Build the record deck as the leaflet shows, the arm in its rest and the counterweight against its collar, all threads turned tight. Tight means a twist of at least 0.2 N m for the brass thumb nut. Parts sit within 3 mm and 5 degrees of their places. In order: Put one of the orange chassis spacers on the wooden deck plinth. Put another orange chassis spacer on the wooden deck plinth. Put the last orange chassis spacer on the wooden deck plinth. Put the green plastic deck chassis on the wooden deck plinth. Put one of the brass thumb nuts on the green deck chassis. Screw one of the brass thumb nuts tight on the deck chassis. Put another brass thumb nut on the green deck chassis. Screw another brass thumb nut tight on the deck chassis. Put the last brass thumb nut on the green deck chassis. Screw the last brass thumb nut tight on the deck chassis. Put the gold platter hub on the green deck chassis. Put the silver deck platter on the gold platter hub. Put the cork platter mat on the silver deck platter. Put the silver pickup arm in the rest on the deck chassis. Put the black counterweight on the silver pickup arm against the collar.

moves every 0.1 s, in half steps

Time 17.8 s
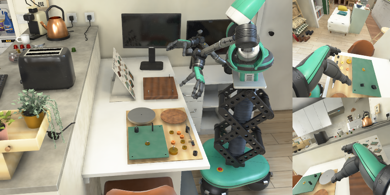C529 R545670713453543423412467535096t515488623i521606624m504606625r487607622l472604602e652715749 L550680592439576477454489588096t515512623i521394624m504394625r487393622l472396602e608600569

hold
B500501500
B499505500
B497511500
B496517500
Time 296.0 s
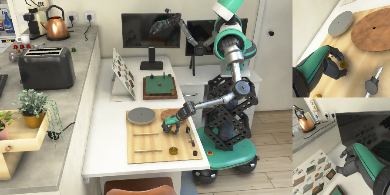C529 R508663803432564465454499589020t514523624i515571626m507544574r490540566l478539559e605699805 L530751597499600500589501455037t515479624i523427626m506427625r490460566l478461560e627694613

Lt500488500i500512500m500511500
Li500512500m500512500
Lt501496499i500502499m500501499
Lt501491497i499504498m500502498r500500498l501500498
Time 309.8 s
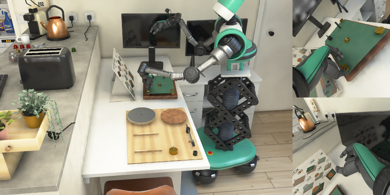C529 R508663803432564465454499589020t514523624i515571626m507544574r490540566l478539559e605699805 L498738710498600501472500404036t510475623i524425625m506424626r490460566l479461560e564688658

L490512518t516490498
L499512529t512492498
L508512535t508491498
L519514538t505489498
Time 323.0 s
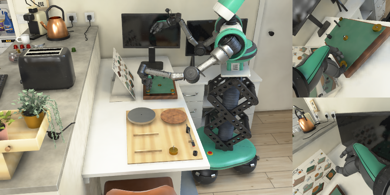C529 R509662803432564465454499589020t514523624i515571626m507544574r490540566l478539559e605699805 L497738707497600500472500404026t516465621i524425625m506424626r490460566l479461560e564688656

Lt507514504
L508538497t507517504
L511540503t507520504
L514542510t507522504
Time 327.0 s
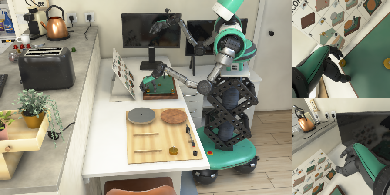C529 R508663803432564465454499589020t514523624i515571626m507544574r490540566l478539559e605699805 L497741707501600501597499477065t517500624i523420625m506421626r490460566l479461560e588708651

Lt497485500
Lt498487500
Lt499491500
Lt500493500
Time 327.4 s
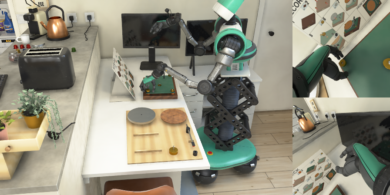C529 R508662803432564465454499589020t514523624i515571626m507544574r490540566l478539559e605699805 L497740707500600501597500477051t515487624i523420625m506420626r490460566l479461560e588708651

L500498500
L500492500
L498488501t500500499
L498490501t500503500
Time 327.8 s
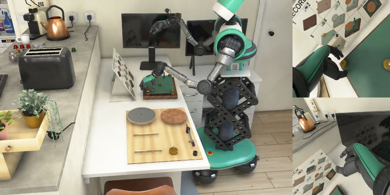C529 R508663803432564465454499589020t514523624i515571626m507544574r490540566l478539559e605699805 L497739707500600501597500477048t515483624i523420625m506420626r490460566l479461560e587708651

L499494503500486500500
L499498503498468501500
L499500503498460501500
L499500503498458501500t500501500
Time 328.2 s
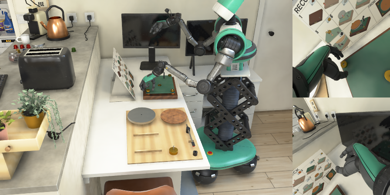C529 R508663803432564465454499589020t514523624i515571626m507544574r490540566l478539559e605699805 L497738707500600500600500495050t515486624i524420625m506420626r490460566l479461560e587709655

L501500502498456501500
L501500502498458501500
L500500500500472500500
L500500500500488500500
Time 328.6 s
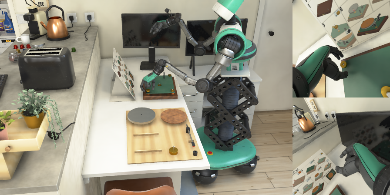C529 R508663803432564465454499589020t514523624i515571626m507544574r490540566l478539559e605699805 L497738707499600500597501524051t515486624i524420625m506420626r490460566l479461560e587710662

hold
hold
L501506502t500495500i500504500m500505500
L502512503t500492500i500507500m500508500
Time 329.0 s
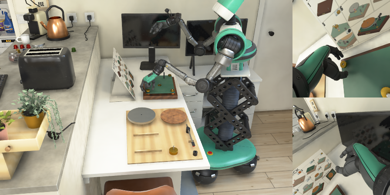C529 R508663803432564465454499589020t514523624i515571626m507544574r490540566l478539559e605699805 L497739708499600500597501524047t515484624i524422625m506423626r490460566l479461560e587710663

L501512502t500488500i500512500m500513500
Lt500489500i500511500m500513500
L502500499t500490500i500511500m500512499
Lt500491500i500504500m500506499
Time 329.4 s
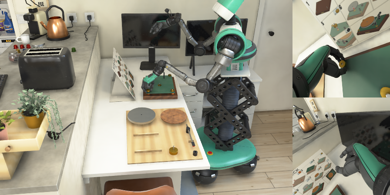C529 R508663803432564465454499589020t514523624i515571626m507544574r490540566l478539559e605699805 L497740708499600500597501524022t515472625i524435625m506435626r490460566l479461560e588710663

Lt500499500i500505500m500500499
Lt500498499i500501500m500504499
Lt501491497i499505498m500507497r500500498l500499498
Lt501486496i499507498m500510497r500500497l501500497
Lt501489497i499505498m500508497
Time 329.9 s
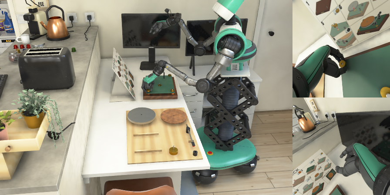C529 R508663803432564465454499589020t514523624i515571626m507544574r490540566l478539559e605699805 L497740708499600500597501524020t515471624i524436625m506436626r490460564l479461558e588710663

Lr500500497l501500497
Lr500500497
Ll500500497
Lt500490497r500500497l500500498
hold
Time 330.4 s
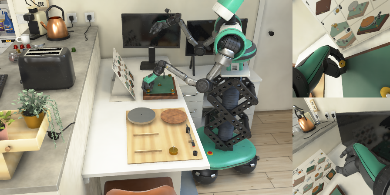C529 R508663803432564465454499589020t514523624i515571626m507544574r490540566l478539559e605699805 L497740708499600500597501524020t516471624i524436625m506436626r490460561l479461555e588710663

L501500502500506500500r500499497l500499498
L500500500500540500500
L502500499500574500500
L502500499500592500500t501489497r500499498l500499499
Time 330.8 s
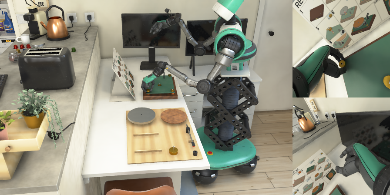C529 R508663803432564465454499589020t514523624i515571626m507544574r490540566l478539559e605699805 L497740708499600500600501505020t515471624i523436625m506436626r490459558l479460552e588709656

L502500499500596500500t501487497i499506499m500508497l500499499
L502498499502596499500t501486496i499507498m500509496r499499499
L502498499502594499500t500485495r499498499l500499499
L502500499503594501500t500485496m499510496
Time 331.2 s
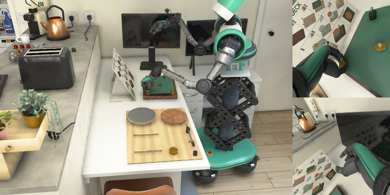C529 R508663803432564465454499589020t514523624i515571626m507544574r490540566l478539559e605699805 L497740708499600499574500433019t515471624i524436625m506436625r490458556l478459551e583703644

L502498499503596501500
L502498499502596499500
L499498498502596499500
L500498500502596499500
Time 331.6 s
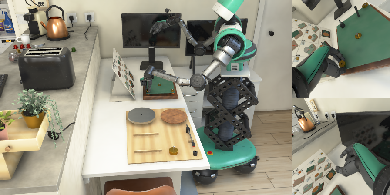C529 R508663803432565465454499589020t514523624i515571626m507544574r490540566l478539559e605699805 L497740707499600500514501401019t515470624i524436625m505436625r490457556l478458551e572694647

L500498500500588500500t501489497i499505499m500507498
L502496499500556500500t500496499i500502499m500502499
L502496499500522500500t500501500i500499500m500499500
Li500499500m500499500
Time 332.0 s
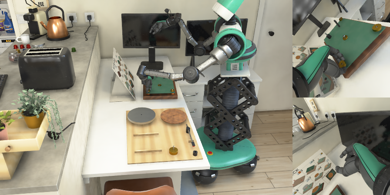C529 R508663803432565465454499589020t514523624i515571626m507544574r490540566l478539559e605699805 L497740707500600501472501404021t515472624i524436625m505435626r490457556l478458551e564687656

Lt500501500i500498500m500498500
Lt500502500i500497500m500498500
Lt500506500i500494500m500494499r500501501l500501501
Lt500509500i500491500m500491499r500501502
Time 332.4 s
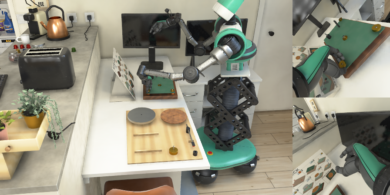C529 R508663803432564465454499589020t514523624i515571626m507544574r490540566l478539559e605699805 L497740707500600501472501404025t515473624i524433625m505433626r490457556l478458551e564687656

L500500500r500502506l501502505
Lm501495500r500501504l501501503
Lm501499500r500502504l501501506
Lr500502503
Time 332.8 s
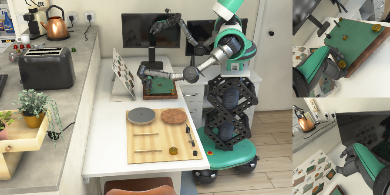C529 R508663803432564465454499589020t514523624i515571626m507544574r490540566l478539559e605699805 L497740707500600501472501404042t515482624i524425625m506425625r490459561l478460555e564687656

Lr500501503l500501504
Ll500500502
L499498503r500500502
Lr500500502
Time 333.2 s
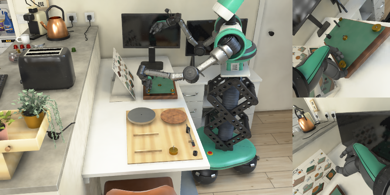C529 R508663803432564465454499589020t514523624i515571626m507544574r490540566l478539559e605699805 L497740707500600501472501404042t515482624i524425625m506425625r490461564l478461559e564687656

hold
Lr500499501
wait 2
L503498508
L506496517
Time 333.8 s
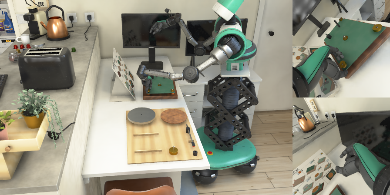C529 R508663803432564465454499589020t514523624i515571626m507544574r490540566l478539559e605699805 L497740708500600501472501404042t515482624i524425625m506425625r490460566l478461559e564687656

L499498522
L490498522
L492498529t500498500
L500498535t500496500
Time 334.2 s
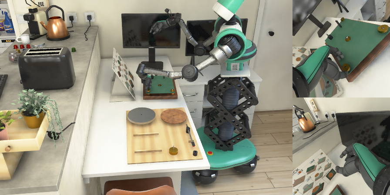C529 R508663803432565465454499589020t514523624i515571626m507544574r490540566l478539559e605699805 L496739712500600501472501404046t515486625i524425625m506425625r490460566l478461559e562686660

L511500533t500492500
L522500529t502488499
L528500515t506485499
L529500501t512485500
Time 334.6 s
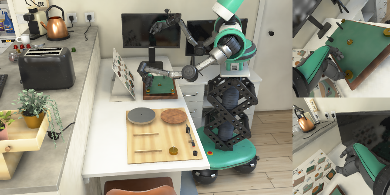C529 R508663803432565465454500589020t514523624i515571626m507544574r490540566l478539559e605699805 L499739718499600501471501404043t505483623i524425625m506425625r490460566l478461559e563688661

L524500483t514491500
L517500471t514497501
L501502464t507503501
L487502468t503506501
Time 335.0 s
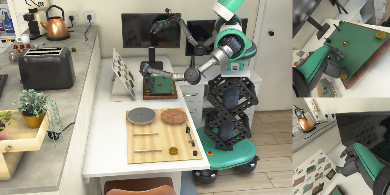C529 R508663803432564465454499589020t514523624i515571626m507544574r490540566l478539559e605699805 L502739713500600501471501404031t521471623i524425625m506425625r490460566l478461559e566690656

L479502478t498509501
L477500489t495510501
L476498503t493509501
L480498517t491506501
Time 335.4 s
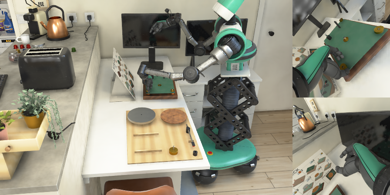C529 R508663803432564465454499589020t514523624i515571626m507544574r490540566l478539559e605699805 L498740710500600501472501404041t522481624i524425625m506425625r490460566l478461559e564688658

L491498527t492502500
L501498532t494498500
L511498533t495494499
L521498530t498490499
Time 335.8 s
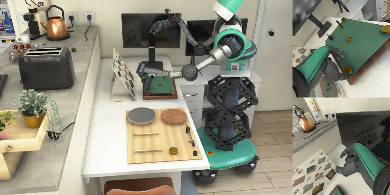C529 R508663803432565465454499589020t514523624i515571626m507544574r490540566l478539559e605699805 L497740715500600501472501404053t509493624i524425625m506425625r490460566l478461559e563687661

L527498516t503487499
L528498504t509485500
L524500485t513489500
L518502472t514494501
